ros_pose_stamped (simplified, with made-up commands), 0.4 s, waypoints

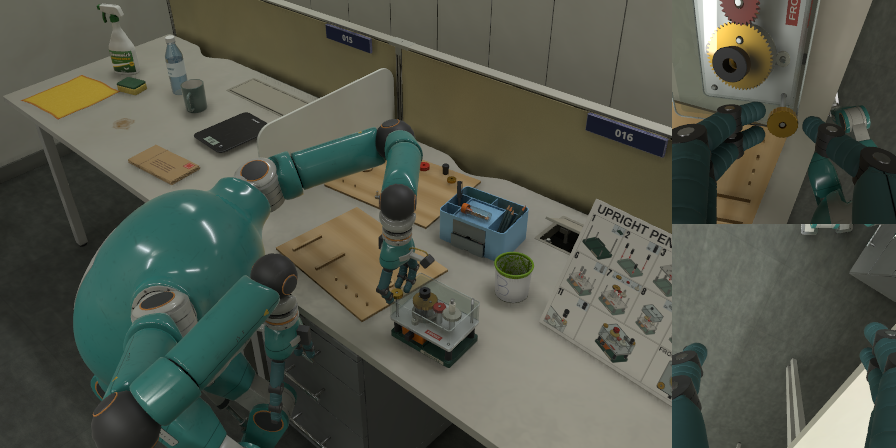R 343 -265 225, 0 0 -100, 0 100 0, 126, tips 0 -75 146, 12 74 147, -12 74 147. L 444 99 132, -4 2 -100, -37 -93 0, 31, tips 0 24 146, 12 -23 147, -12 -24 147. Base. Camera 731 -1062 1196, -27 76 -59, 96 28 -7
right_pose: {position: {x: 0.3428, y: -0.2652, z: 0.2253}, orientation: {x: 0.000, y: 1.000, z: 0.000, w: 0.001}}
right_gripper: {position: 0.1261}
right_thumb: {thumb_x: 0.0000, thumb_y: -0.0749, thumb_z: 0.1456}
right_index: {index_x: 0.0115, index_y: 0.0736, index_z: 0.1467}
right_middle: {middle_x: -0.0115, middle_y: 0.0736, middle_z: 0.1467}
left_pose: {position: {x: 0.4441, y: 0.0992, z: 0.1321}, orientation: {x: -0.982, y: 0.189, z: 0.021, w: 0.006}}
left_gripper: {position: 0.0307}
left_thumb: {thumb_x: 0.0000, thumb_y: 0.0244, thumb_z: 0.1457}
left_index: {index_x: 0.0115, index_y: -0.0232, index_z: 0.1466}
left_middle: {middle_x: -0.0115, middle_y: -0.0236, middle_z: 0.1469}
base: {forward: 0.0000, left: 0.0000, turn_left: 0.000}

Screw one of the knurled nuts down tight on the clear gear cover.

right_pose: {position: {x: 0.3428, y: -0.2652, z: 0.2251}, orientation: {x: 0.000, y: 1.000, z: 0.000, w: 0.001}}
left_pose: {position: {x: 0.4458, y: 0.0992, z: 0.1323}, orientation: {x: -0.965, y: -0.261, z: 0.028, w: -0.005}}
left_gripper: {position: 0.0317}
left_thumb: {thumb_x: 0.0000, thumb_y: 0.0249, thumb_z: 0.1456}
left_index: {index_x: 0.0115, index_y: -0.0237, index_z: 0.1465}
left_middle: {middle_x: -0.0115, middle_y: -0.0241, middle_z: 0.1468}
base: {forward: -0.0001, left: -0.0003, turn_left: 0.000}
